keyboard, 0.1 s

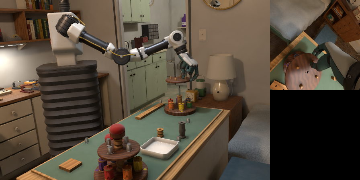R 268 274 1318, -21 97 11, 85 24 -47, 29, tips 14 25 125, 24 69 125, 6 69 125, -11 43 56, -22 42 50. Base. Camera 479, -2 24 97, 100 7 0

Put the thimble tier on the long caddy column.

> d1 f4 e1 x15
